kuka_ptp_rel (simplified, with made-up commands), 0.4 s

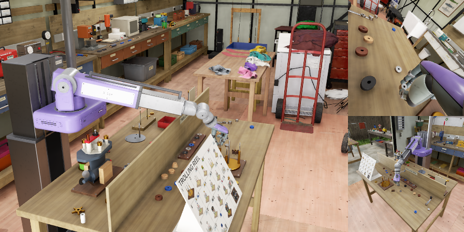R joints -21 77 197 17 -43 -28, 741 319 47, -1 0 -100, 77 64 -1, 8, tips 15 35 121, 23 59 122, 6 58 122, -8 29 64, -17 31 56. Torso joints 701. Base. Camera 1161 -1478 907, -33 87 -36, 94 35 0

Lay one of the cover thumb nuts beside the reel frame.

PTP_REL {A1 0.57, A2 -0.89, A3 6.7, A4 0.74, A5 0.68, A6 -1.19}
GRIP(0.0)
